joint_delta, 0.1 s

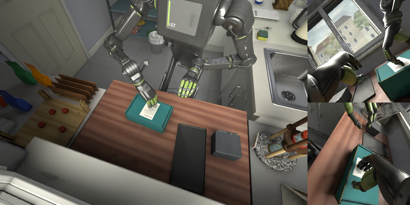R joints 43 27 -60 103 63 -75 -26, 392 -25 91, 0 -13 -99, 6 99 -13, 47, tips 14 16 124, 21 78 125, 4 77 125, -13 78 122, -27 80 109. L joints -28 30 -46 131 -92 -58 89, 316 134 155, 80 7 -59, -59 -5 -81, 20, tips 15 -29 124, 21 -65 126, 4 -64 125, -13 -65 122, -28 -67 109. Torso joints 459. Base. Camera 782 245 770, -47 -29 -83, -50 86 -1

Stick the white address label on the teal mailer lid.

R495500498495496506496501t500500500i501501500m500501500r500500500l500500500 L501500500500501500500501t500500500i500500500m500500500r500500500l500500500 B500500500
